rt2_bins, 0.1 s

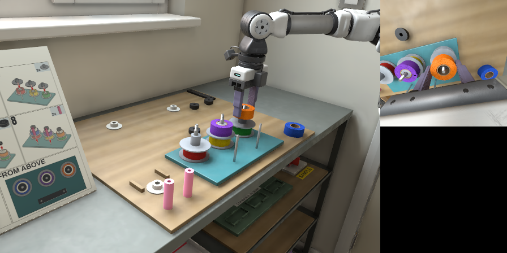R 612 -52 90, 0 0 -100, 0 -100 0, 56. Base. Camera 185 676 404, 59 -70 -41, -74 -67 7

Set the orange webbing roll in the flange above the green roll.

0 128 128 128 128 128 128 141 128 128 128
